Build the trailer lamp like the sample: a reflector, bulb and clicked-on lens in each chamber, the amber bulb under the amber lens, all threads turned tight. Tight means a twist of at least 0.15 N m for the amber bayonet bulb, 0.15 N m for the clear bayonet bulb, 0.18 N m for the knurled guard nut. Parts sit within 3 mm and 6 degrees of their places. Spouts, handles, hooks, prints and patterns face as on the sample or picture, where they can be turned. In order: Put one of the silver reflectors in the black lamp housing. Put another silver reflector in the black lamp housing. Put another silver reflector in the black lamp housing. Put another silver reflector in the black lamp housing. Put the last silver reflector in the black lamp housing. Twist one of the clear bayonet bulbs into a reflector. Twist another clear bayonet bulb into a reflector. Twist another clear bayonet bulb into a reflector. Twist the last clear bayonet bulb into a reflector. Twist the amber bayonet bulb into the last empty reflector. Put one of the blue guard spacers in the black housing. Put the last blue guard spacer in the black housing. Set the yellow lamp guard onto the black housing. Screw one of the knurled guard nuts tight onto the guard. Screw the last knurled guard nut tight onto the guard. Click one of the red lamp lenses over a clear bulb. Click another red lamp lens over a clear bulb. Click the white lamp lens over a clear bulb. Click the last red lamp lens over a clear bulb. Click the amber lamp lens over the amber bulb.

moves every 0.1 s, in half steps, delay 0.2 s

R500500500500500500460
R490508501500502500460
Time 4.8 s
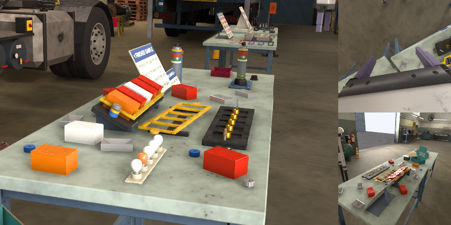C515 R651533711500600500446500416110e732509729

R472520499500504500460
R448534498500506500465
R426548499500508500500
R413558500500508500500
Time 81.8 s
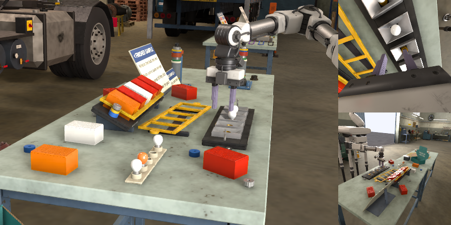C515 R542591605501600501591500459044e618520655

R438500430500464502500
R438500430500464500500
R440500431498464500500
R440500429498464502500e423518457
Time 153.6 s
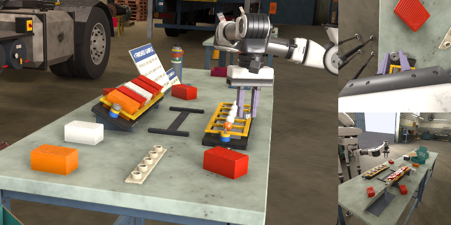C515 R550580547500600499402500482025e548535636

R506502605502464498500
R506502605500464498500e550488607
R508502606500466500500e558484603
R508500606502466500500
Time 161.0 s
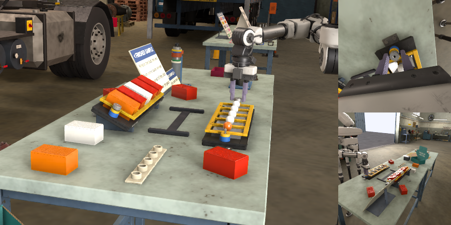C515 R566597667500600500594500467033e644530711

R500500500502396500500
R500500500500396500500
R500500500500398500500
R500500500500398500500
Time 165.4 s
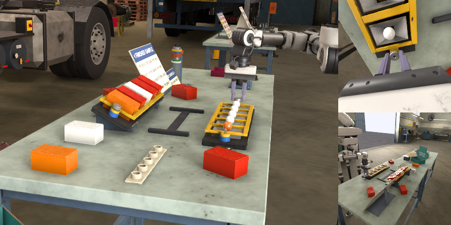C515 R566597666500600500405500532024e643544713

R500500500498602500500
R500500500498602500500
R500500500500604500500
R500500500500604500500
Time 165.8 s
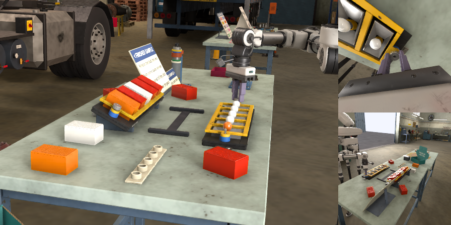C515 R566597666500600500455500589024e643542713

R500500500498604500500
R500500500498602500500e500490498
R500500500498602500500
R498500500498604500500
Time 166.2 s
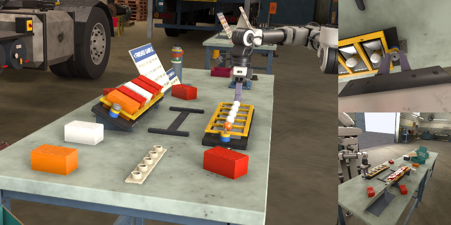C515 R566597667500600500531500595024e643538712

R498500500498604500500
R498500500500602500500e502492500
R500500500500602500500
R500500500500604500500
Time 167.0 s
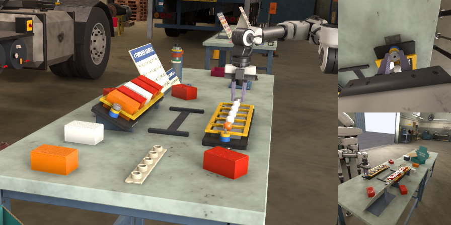C515 R566597667500600500598500481024e643531711

R500500500500522500500
hold
hold
hold
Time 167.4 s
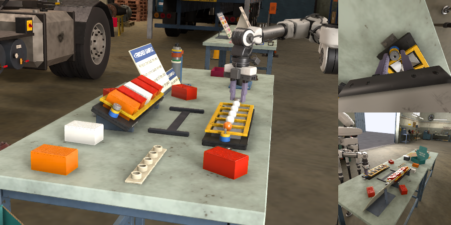C515 R566597667500600500579500439032e643529711

R500500500500456500500
R500500500500414500500
R500500500500398500500
R500502500500398500500
R500502500500398500500
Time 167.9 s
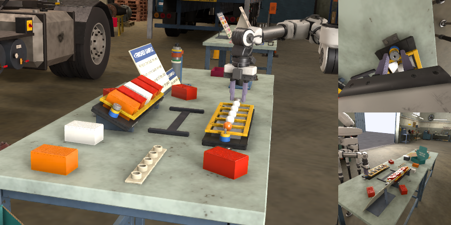C515 R566597666500600500591500458032e643531711

R500500500500396500500
R500500500500396502500
R500500500500398502500
R500500500502398500500e500520504
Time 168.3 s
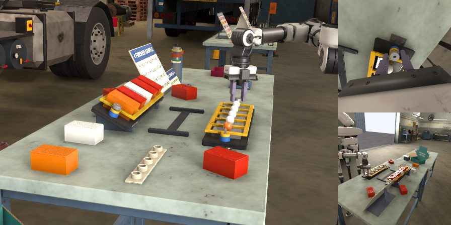C515 R566597667500600500591500542032e643534712

R500500500502396500500
R500500500500396500500
R500500500500398500500
R500500500500398500500
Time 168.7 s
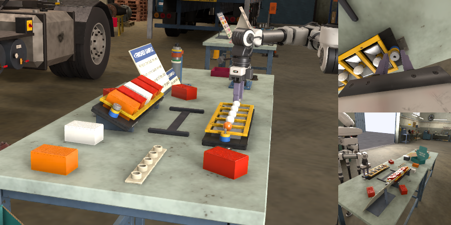C515 R566597666500600500545500590032e643538712

R500500500500398500500
R500500500500398500500
R500500500502396500500
R500500500502396500500
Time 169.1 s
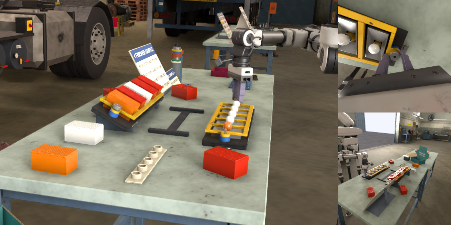C515 R566597666500600500460500592032e643541713

R500500500500398500500e496516500
R500500500500398500500
R500500500500396500500
R500500500500396500500
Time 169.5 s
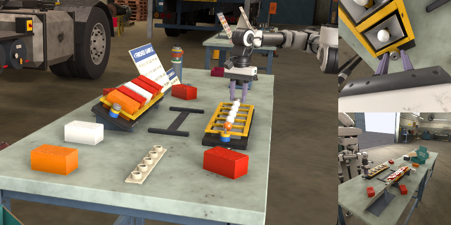C515 R566597666500600501411500547032e642544713

R500500502500398500500
R500500502500398500500
R500500500500398500500
R500500500500398500500e498514500
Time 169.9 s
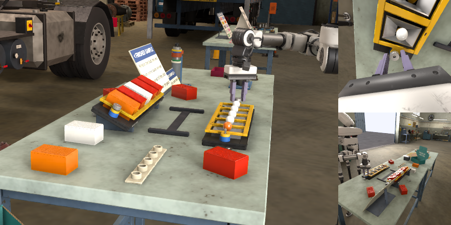C515 R566597667500600500407500462032e643546713

R500500500502404500500
R500500500502440500500
R500500498500478500500
hold
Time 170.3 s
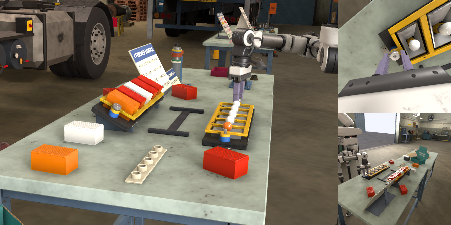C515 R566597667500600500450500413032e642548713

R500500500500500500487
hold
hold
hold
hold
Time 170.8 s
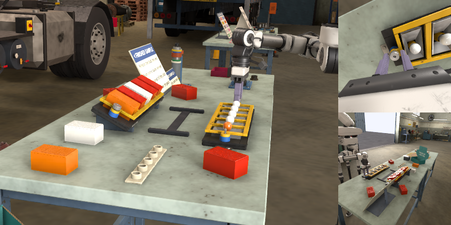C515 R566597666500600500467500406032e642548713

hold
hold
R500500500500500500492
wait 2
R500500500500544500500
R500500500500586500500
R500500500500602500500e498496500
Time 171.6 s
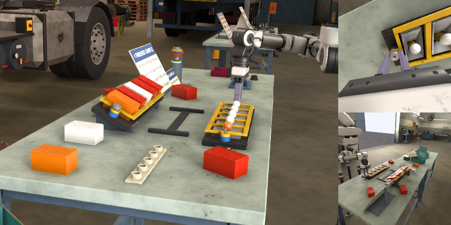C515 R566597666500600500464500407024e642548713

R500500500498602500500
R500500500498602500500
R500500500500604500500
R500500500500604500500
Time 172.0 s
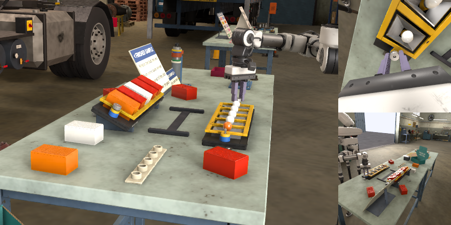C515 R566597666500600500410500457024e642547713

R500500500500602500500
R500500500500602500500e500494500
R500500500500604500500
R500500500500604500500
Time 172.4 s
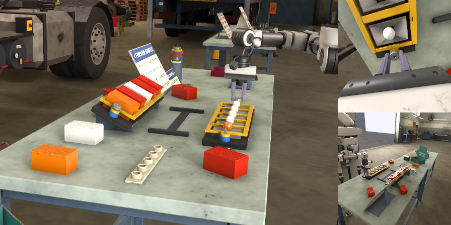C515 R566597667500600500405500533024e642544713

R500500500500602500500
R500500500500602500500
R500500500500604500500e502494500
R500500500500604500500
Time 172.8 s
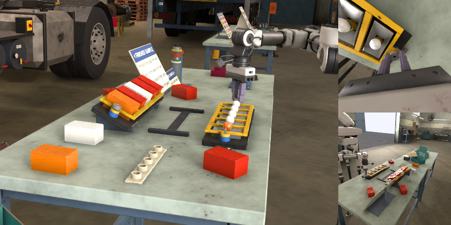C515 R566597667500600500455500589024e643541713

R498500500498602500500
R498500500498602502500
R498500500500604502500
R500500500500604500500e500488498
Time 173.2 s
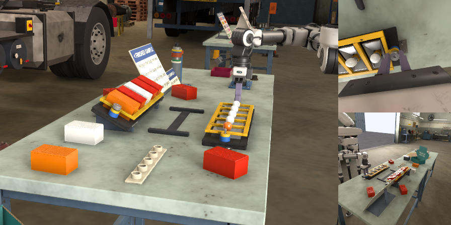C515 R566597666501600500530500595024e643539712

R500500500500602500500
R500500500500602500500
R498500500500604500500
R498500500498604500500e500488498
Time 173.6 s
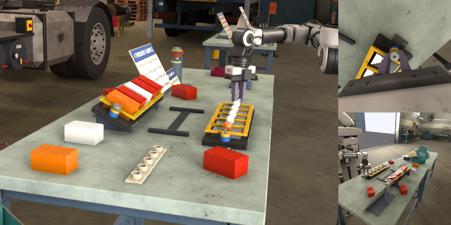C515 R566597666500600500583500555024e643536712

R498500500498602500500
R500500500500602500500
R500500500500596500510e502488498
R500500500500560500509
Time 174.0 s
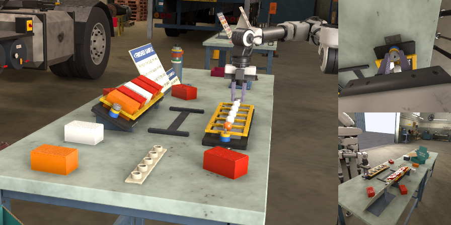C515 R566597666500600500596500472024e643532712

R498500500500522500500
hold
R500500500
hold
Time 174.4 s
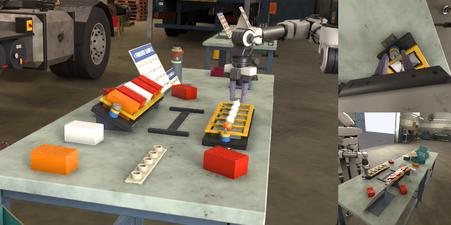C515 R565597667500600500579500439034e643530711

hold
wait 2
R500500500500456500500
R500500500500414500500
R500500500500398500500
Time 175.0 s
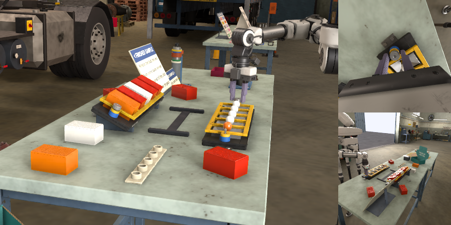C515 R565597667500600500582500442033e643530711

R500500500500398500500
R500500500500396500500
R500500500502396500500
R500500500502396502500
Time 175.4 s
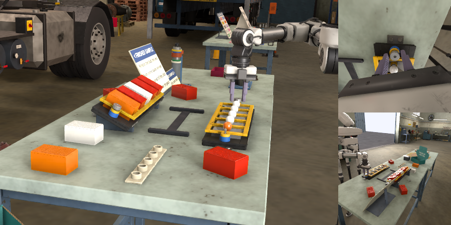C515 R565597666500600499600500505033e643533712

R500500500500398502500
R500500500500398500500
R500500500500396500500e498518502
R500500500500396500500
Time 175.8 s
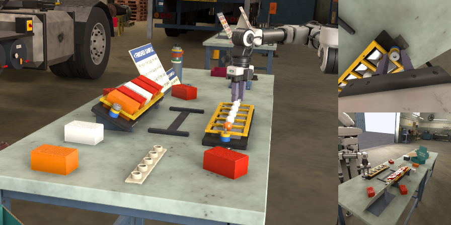C515 R565597666500600500568500573033e643537712

R500500500500398500500
R500500500502398500500
R500502500502396500500
R500500500500396500500e500520502
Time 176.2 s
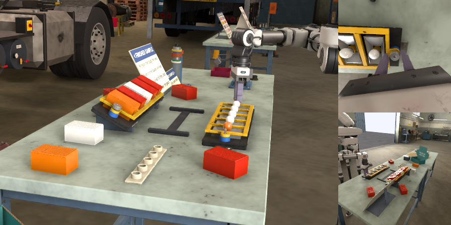C515 R565597666500600500488500599033e643540713

R500500500500396500500
R500500500500396500500
R500500500500398500500
R500500500500398500500
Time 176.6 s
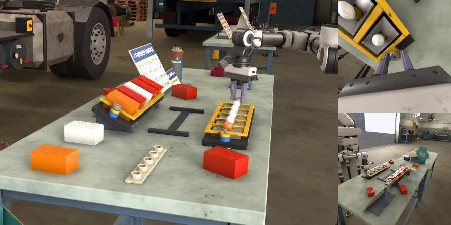C515 R565597666500600500421500562033e643543713

R500500500500396500500
R500500500500396500500
R500500502502398500500
R500500500502398500500
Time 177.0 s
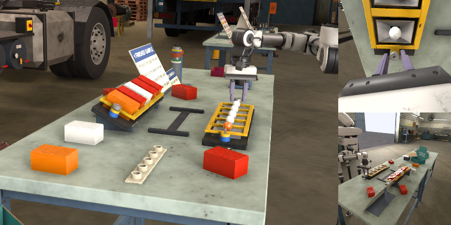C515 R565597666500600500401500489033e642545713

R500500500500396500500
R500500500500396500500e500516500
R500500500500404500500
R500500500500440500500
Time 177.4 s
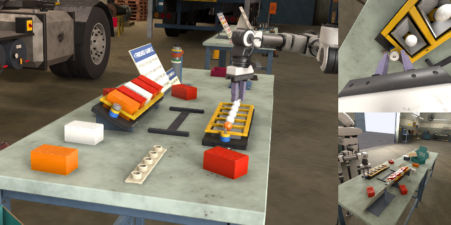C515 R565597666500600500437500422033e642547713

R500500500500478500500
hold
R500500500500500500486
hold
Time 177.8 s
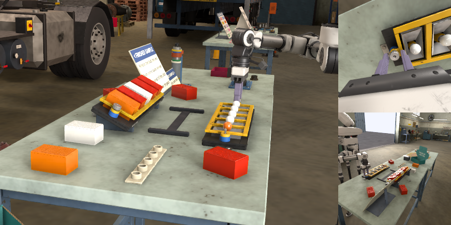C515 R565597666500600500469500405033e642549713

hold
hold
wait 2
R500500500500544500500
R500500500500588500490
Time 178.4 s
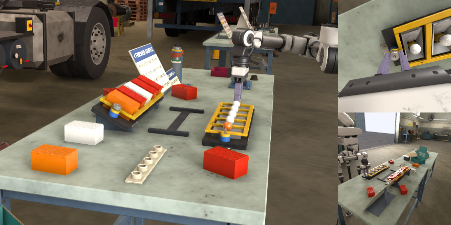C515 R565597666500600500469500405025e642549713

R500500500500602500500
R500500500500602500500e498496500
R500500500500604500500
R500500500498604500500
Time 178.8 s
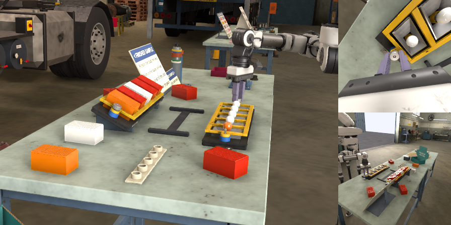C515 R565597667500600500433500425025e642547713

R500500500498604500500
R500500500500604500500
R500500500500602500500
R498500500500602500500e498494500
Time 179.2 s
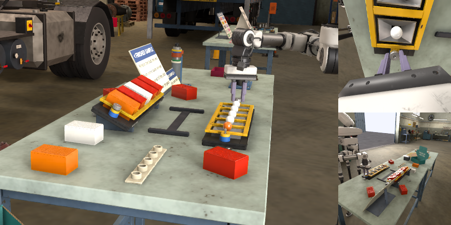C515 R566597667500600500400500503025e643545713

R498500500500604500500
R498500500498604500500
R498500500498604500500
R498500500500604500500e498492500
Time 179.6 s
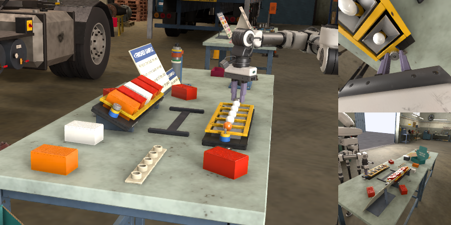C515 R566597667500600501431500572025e643543713

R498500500500602500500
R498500500500602500500
R498500500500604500500
R498500500500604500500
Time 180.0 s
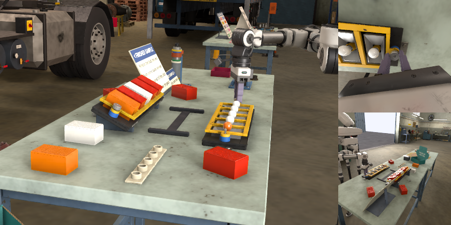C515 R566597666500600500501500600025e643540713

R498500500498604500500e500490498
R498500500500604502500
R498500500500604502500
R498500500500602500500e502490500
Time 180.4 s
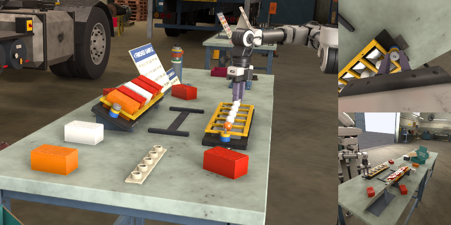C515 R566597666501600500571500570025e643537712

R498500500500602500500
R498500500500604502500
R500500500500604502500
R500500500500596502510
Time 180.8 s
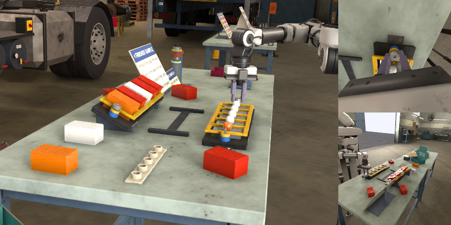C515 R566597666500600500599500511025e643534712

R500500500500560502508
R500500500500522500500
hold
hold
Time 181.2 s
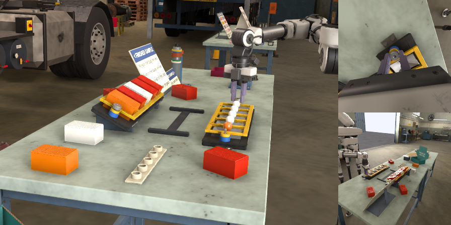C515 R566597666500600500580500441025e643530711

hold
R500500500500454502500e502518502
R500500500500410502500
R500500500500392500500
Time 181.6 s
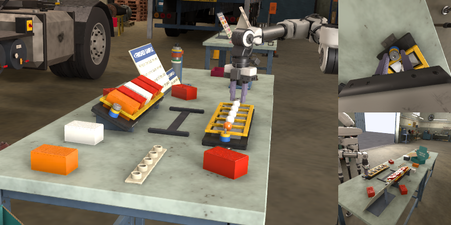C515 R566597666500600500582500442033e643529711

R500500502500392500500
R500502500500392500500
R500500500502392500500
R500500500502390500500
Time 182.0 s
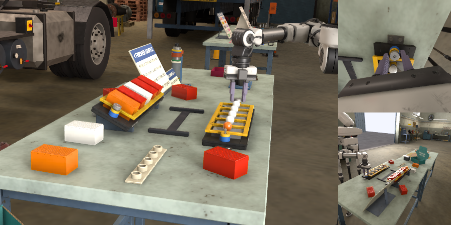C515 R566597667500600499598500518033e644534712

R500500500500390500500e496522502
R500500500500392500500
R500500500500392500500
R500500500500392500500
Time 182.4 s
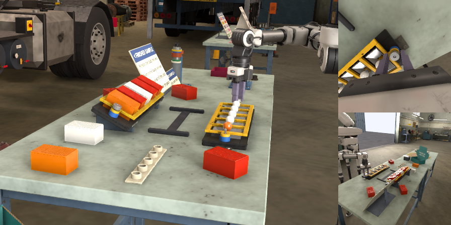C515 R565597666500600500554500584033e643538712

R500500500500392500500
R500500500500392500500
R500500500500392500500
R500500500500392500500
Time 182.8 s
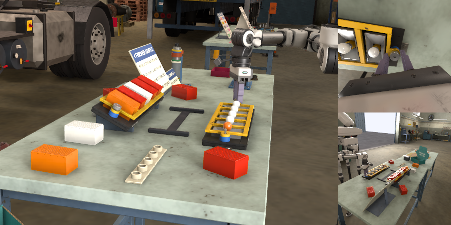C515 R566597666500600500476500597033e643541713

R500500502500390502500
R500500500500390502500
R500500500502392500500e500516502
R500500500502392500500
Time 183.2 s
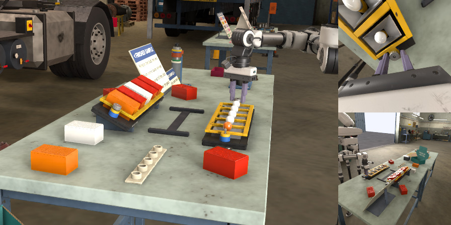C515 R565597667500600500413500549033e643543713

R500500500500392500500
R500500500500392500500
R500500500500392500500
R500500500500392500500
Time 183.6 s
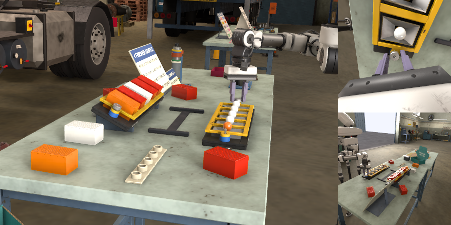C515 R566597666500600500405500470033e643546713

R500500500502392500500
R500500500502390500500
R500500500500398500500
R500500500500438500500
